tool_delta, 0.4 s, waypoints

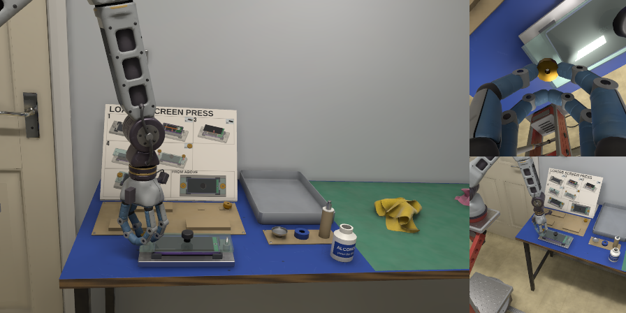R -175 482 845, 0 100 0, 91 0 -42, 19, tips 18 -17 146, 18 18 146, -18 5 142, -18 -5 142. Base. Camera 540, 2 31 95, 100 -8 0

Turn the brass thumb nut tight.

R502493499500500546485t500528486i500462478m500476485r500525484 B500500500
